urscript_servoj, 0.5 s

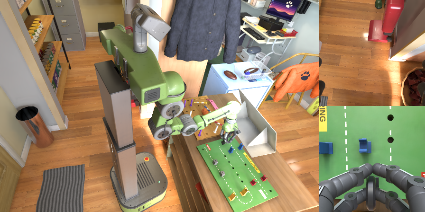R joints 7 -11 73 43 118 130 -50, 512 -313 96, -1 -25 -97, -99 13 -2, 0, tips 18 -5 146, 18 8 146, -18 7 145, -18 -9 145. L joints 84 -15 89 64 130 138 -145, 138 679 314, 8 49 -87, 99 -17 0, 126, tips 18 74 147, 18 -74 147, -18 -74 147, -18 74 147. Torso joints 741. Base. Camera -280 -704 1093, 38 61 -70, 88 -47 6
servoj([0.1214, -0.1904, 1.2675, 0.7592, 2.0571, 2.2741, -0.8738]) # right
rq_move(255) # right
set_thumb([0.018, -0.005, 0.146]) # right
set_index([0.018, 0.008, 0.146]) # right
set_middle([-0.018, 0.007, 0.145]) # right
set_ring([-0.018, -0.009, 0.145]) # right
servoj([1.4717, -0.2692, 1.5501, 1.1200, 2.2655, 2.4059, -2.5377]) # left
rq_move(0) # left
set_thumb([0.018, 0.074, 0.147]) # left
set_index([0.018, -0.074, 0.147]) # left
set_middle([-0.018, -0.074, 0.147]) # left
set_ring([-0.018, 0.074, 0.147]) # left
set_torso([0.741])
set_base([0.000, 0.000, 0.0000])

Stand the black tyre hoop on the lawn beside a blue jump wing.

rq_move(217) # right
set_thumb([0.018, -0.018, 0.146]) # right
set_index([0.018, 0.017, 0.146]) # right
set_middle([-0.018, 0.016, 0.146]) # right
set_ring([-0.018, -0.017, 0.146]) # right
set_base([0.000, 0.000, 0.0001])
